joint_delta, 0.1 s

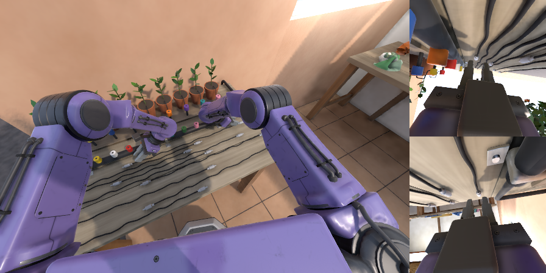R joints 106 -11 11 65 -47 -76 -25, 619 -249 49, 21 -73 -64, 96 28 0, 22. L joints 112 -8 17 82 -26 -93 7, 476 245 50, -22 73 -65, -96 -28 0, 22. Torso joints 772. Base. Camera 121 -11 657, 57 -9 -82, -15 -99 0

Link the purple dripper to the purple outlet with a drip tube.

R489516490488487515484500 L500518483518477523495500 B500500500
